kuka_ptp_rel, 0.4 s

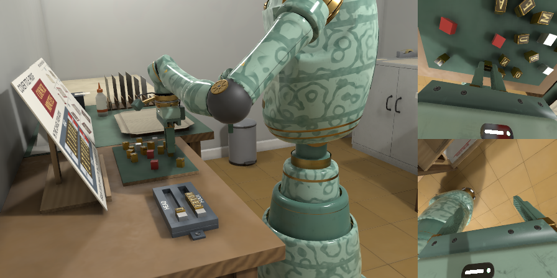R joints -28 53 6 112 74 -89 41, 250 -443 745, 0 1 -100, -1 -100 -1, 110. L joints 50 33 -59 107 98 -126 123, 428 158 856, 0 1 -100, 33 -94 0, 16. Torso joints 338. Base. Camera 270 1151 1181, 5 -95 -29, -100 -3 -5

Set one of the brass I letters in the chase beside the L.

L: PTP_REL {A1 3.09, A2 2.31, A3 0.47, A4 3.62, A5 6.78, A6 -3.93, A7 1.93}
L: GRIP(0.0)
